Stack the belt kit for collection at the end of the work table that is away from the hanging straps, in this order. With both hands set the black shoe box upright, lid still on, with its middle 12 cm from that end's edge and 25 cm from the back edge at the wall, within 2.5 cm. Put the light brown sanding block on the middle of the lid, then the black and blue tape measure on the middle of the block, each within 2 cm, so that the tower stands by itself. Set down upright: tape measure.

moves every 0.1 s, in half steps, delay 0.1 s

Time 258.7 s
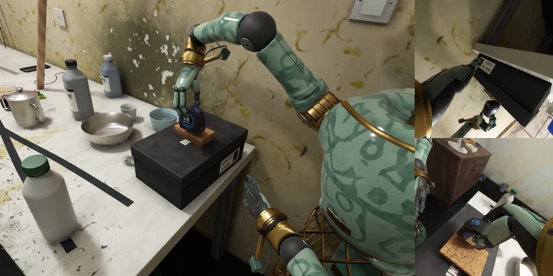C533 R496568398523597490442506419027t512520604i517559605m504560605e528515379 L523600358414493551451477416024t547413562i522381583m504372585e555571268

R514504531
hold
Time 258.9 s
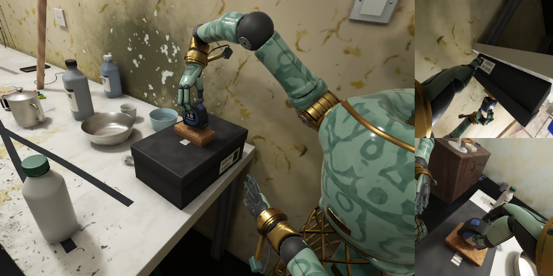C533 R498568403523597489441505419027t512520604i517559605m504560605e528515383 L523600358414493551451477416024t547413562i522381583m504372585e555571268

hold
hold
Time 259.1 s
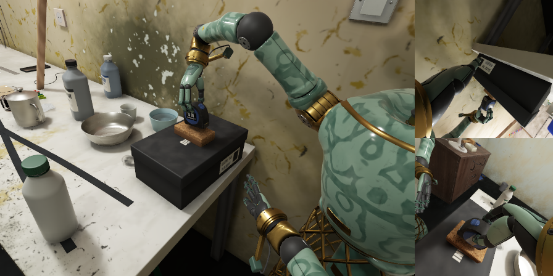C533 R498568403523597490441506419027t512520604i517559605m504560605e528515385 L523600358414493551451477416024t547413562i522381583m504372585e555571268

hold
R503512500
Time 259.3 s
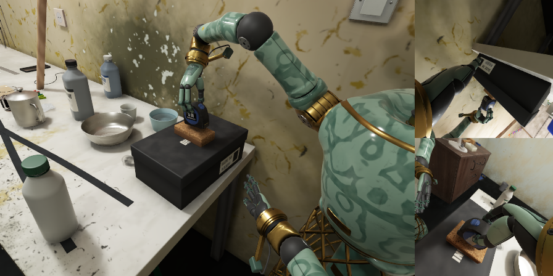C533 R498568403523597490441506419027t512520604i517559605m504560605e528515385 L523600357414493551451477416024t547413562i522381583m504372585e555571268

R503522500
R501522499
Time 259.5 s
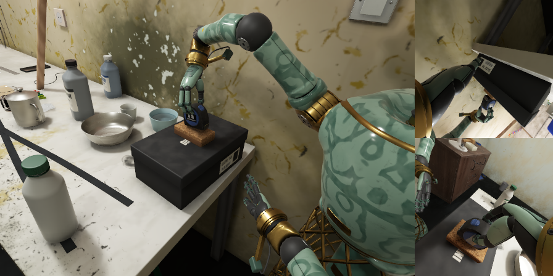C533 R498570403523597490441506419027t512520604i517559605m504560605e527516385 L523600358414493551451477416024t547413562i522381583m504372585e555571268

R503518497
hold
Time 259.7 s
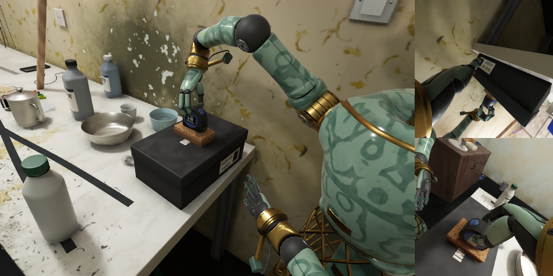C533 R498572403523597490441506419027t512520604i517558605m504559604e527517385 L523600358414493551451477416024t547413562i522381583m504372585e555570268

R501510499
L500502500
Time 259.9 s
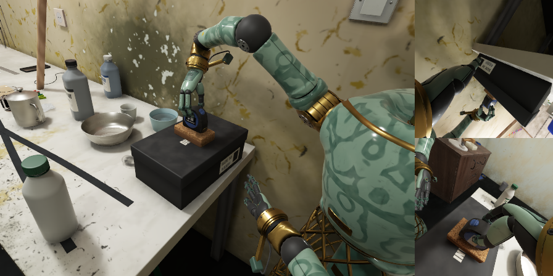C533 R498572403523597490441505419027t513519604i517558605m504559604e526517385 L523600357414493551452477416024t547413562i522381583m504372585e555571268

R503510500500500500500
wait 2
R501512499t501516496i500491498m500497500
Rt500505499i500497499m500499500
Rt500499500i500501500m500501500
Rt500498500i500502500m500502500
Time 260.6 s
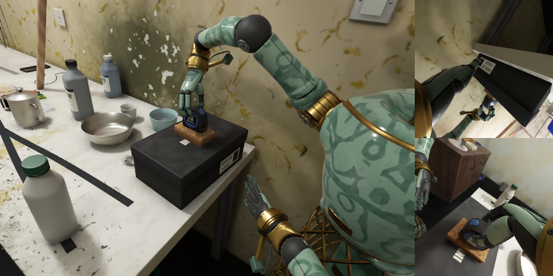C533 R498572403522597490441505419027t513519604i517558605m504559604e526517385 L523600358414493551452477416024t547413562i522381583m504372585e555571268

Rt500498500i500504500m500504500
Rt500497500i500505500m500505500
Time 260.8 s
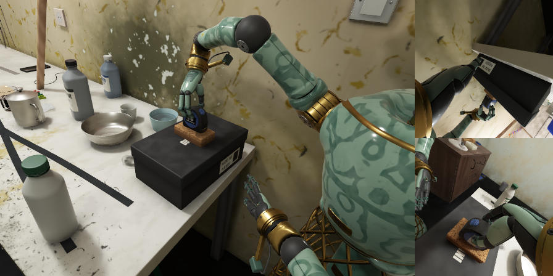C533 R498573403523597490441505419031t513516604i517560604m504560604e526517385 L523600358414493551451477416024t547413562i522381583m504372585e555571268

Rt500491500i500509501m500508501
Rm500507501
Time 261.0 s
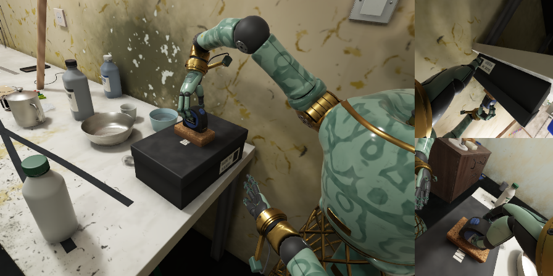C533 R498573403523597490441505419035t513515604i517563604m504563604e526517385 L523600358414493551451477416024t547413562i522381583m504372585e555571268

Rt500494500
R503500500t500498500i500502500
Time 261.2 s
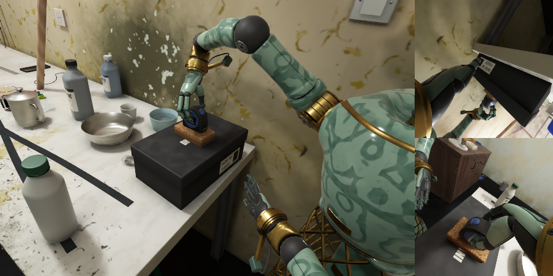C533 R498573403523597490441505419046t513509604i517568605m504568605e526517385 L523600358414493551451477416024t547413562i522381583m504372585e555571268

R503498500
R503482500i500501500m500501500
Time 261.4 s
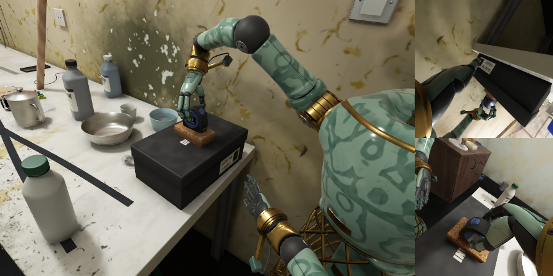C533 R498573403523597490441505419048t513508604i517569605m504569605e526517385 L523600358414493551451477416024t547413562i522381583m504372585e555571268

R504462499
R513444493e528468501
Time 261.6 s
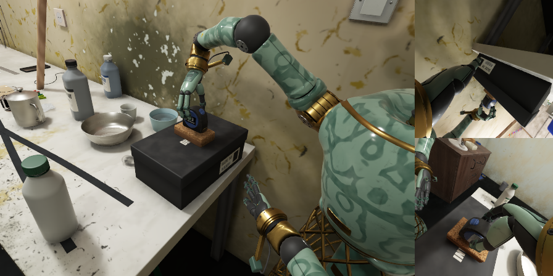C533 R498570404523597490441505419049t513508604i517569605m504569605e527515385 L523600358414493551451477416024t547413562i522381583m504372585e555571268

R524434491e540460498
R540436487
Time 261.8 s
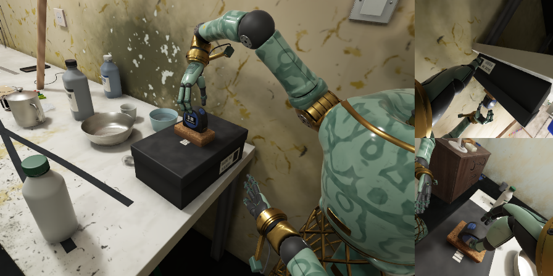C533 R499565403523597490441506419049t513508604i517570605m504570605e530513385 L523600358414493551451477416024t547413562i522381583m504372585e555571268

R551448484
R546462484
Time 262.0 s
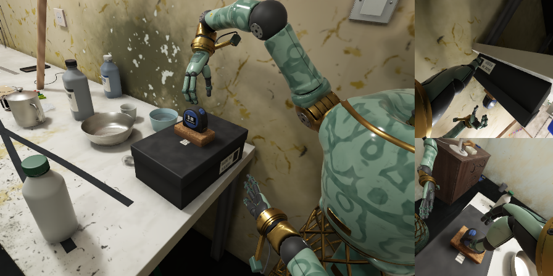C533 R503558402522597490441505420049t513508604i517570605m504570605e534509383 L523600358414493551451477416024t547413562i522381583m504372585e555571268

R533472488
R517486495
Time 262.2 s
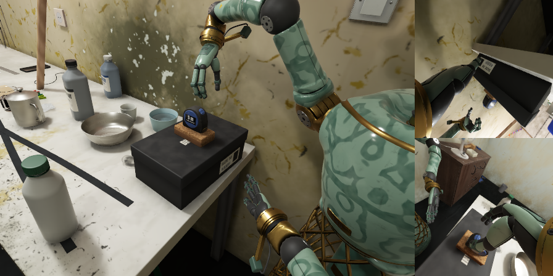C533 R508553400522597490441505420049t513508604i517570605m504570605e538506380 L523600358414493551451477416024t547413562i522381583m504372585e555571268

hold
hold
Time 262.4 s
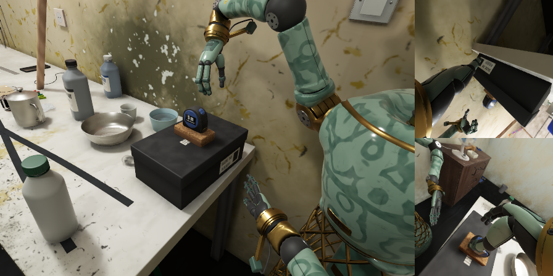C533 R510551399522597490441505420049t513508604i517570605m504570605e539505380 L523600358414493551451477416024t547413562i522381583m504372585e555571268

hold
hold
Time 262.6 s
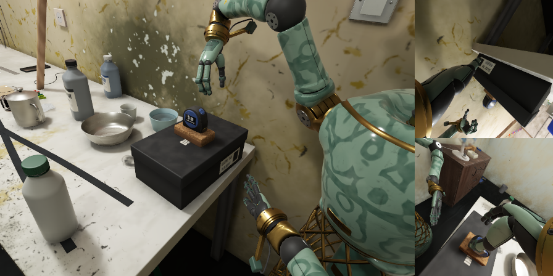C533 R510551400523597490441505419049t513508604i517570605m504570605e539505380 L523600358414493551451477416024t547413562i522381583m504372585e555571268

hold
hold
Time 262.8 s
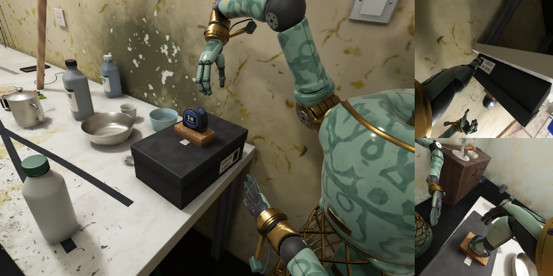C533 R510551400523597490441505419049t513508604i517570605m504570605e539505380 L523600358414493551451477416024t547413562i522381583m504372585e555571268

hold
hold
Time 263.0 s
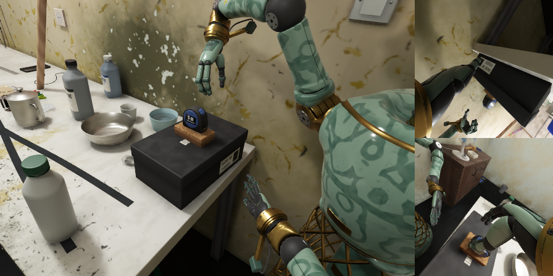C533 R510551400523597490441505419049t513508604i517570605m504570605e539505380 L523600358414493551451477416024t547413562i522381583m504372585e555571268

hold
hold
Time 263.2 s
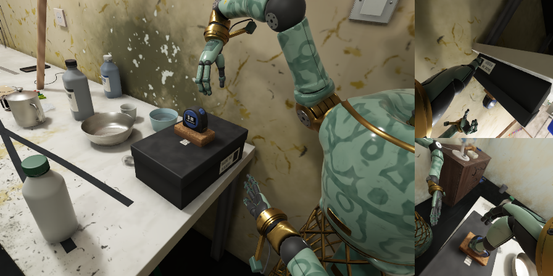C533 R510551400523597490441505419049t513508604i517570605m504570605e539505380 L523600358414493551451477416024t547413562i522381583m504372585e555571268

done
